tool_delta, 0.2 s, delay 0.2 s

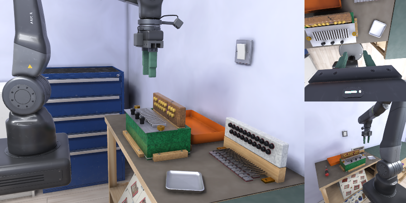R -8 100 809, 0 100 0, 32 0 -95, 49. Base. Camera 387, 0 23 97, 100 -1 0

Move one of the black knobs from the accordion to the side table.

R495405550501501500486
